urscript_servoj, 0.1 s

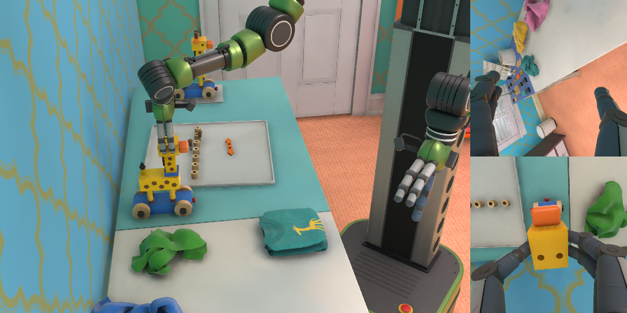R joints 18 39 50 -35 -108 -65, 605 -454 227, 0 1 -100, 75 66 1, 40, tips 0 -28 144, 12 29 146, -12 29 146. L joints 0 6 112 0 -109 0, 599 222 317, 75 0 -66, -66 0 -75, 126, tips 0 75 145, 12 -74 147, -12 -74 147. Torso joints 762. Base. Camera 1478 479 1029, -65 -52 -56, -61 79 -4
servoj([0.3170, 0.6805, 0.8719, -0.6121, -1.8900, -1.1380]) # right
rq_move(175) # right
set_thumb([0.000, -0.028, 0.144]) # right
set_index([0.012, 0.029, 0.146]) # right
set_middle([-0.012, 0.029, 0.146]) # right
servoj([0.0019, 0.1015, 1.9484, 0.0002, -1.9005, -0.0028]) # left
rq_move(0) # left
set_thumb([0.000, 0.075, 0.145]) # left
set_index([0.012, -0.074, 0.147]) # left
set_middle([-0.012, -0.074, 0.147]) # left
set_torso([0.762])
set_base([0.000, 0.000, 0.0000])

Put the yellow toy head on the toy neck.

servoj([0.3171, 0.6847, 0.8447, -0.6079, -1.8722, -1.1260]) # right
rq_move(204) # right
set_thumb([0.000, -0.004, 0.136]) # right
set_index([0.012, 0.007, 0.140]) # right
set_middle([-0.012, 0.008, 0.140]) # right
servoj([0.0007, 0.1035, 1.9471, -0.0004, -1.9019, -0.0019]) # left
